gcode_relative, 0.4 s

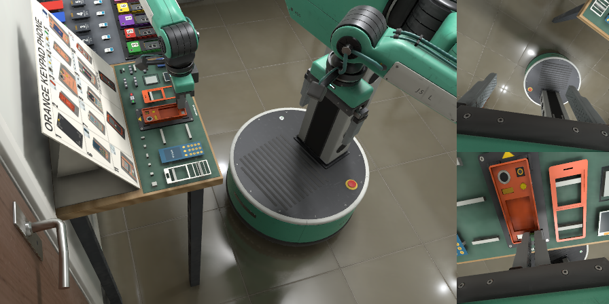R 502 -99 30, 0 0 -100, -35 -94 0, 6. L 398 269 252, 0 0 -100, 0 -100 0, 110. Base. Camera 928 568 893, -40 -43 -81, -79 61 7

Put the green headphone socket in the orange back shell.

T1 G91 G1 X0.8 Y1.2 Z-0.6 A0.0 B0.0 C0.0 S7.4
